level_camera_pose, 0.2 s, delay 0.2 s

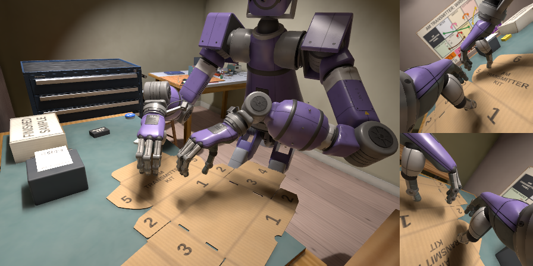R -99 335 521, 1 95 -30, 0 -30 -95, 57, tips 15 11 124, 21 83 126, 4 83 125, -12 83 122. L 1 329 510, -29 95 -15, 84 33 44, 58, tips 15 -11 125, 21 -83 126, 4 -83 126, -12 -83 122. Base. Camera 419, 2 41 91, 100 -5 0
R475584380501595470500470405057t500500500i500500500m500500500r500500500 L500582378471595485584533544058t500500500i500500500m500500500r500500500 B500500500

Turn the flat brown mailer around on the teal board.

R468585356499594467498467406058 L507585402476596484580529552058
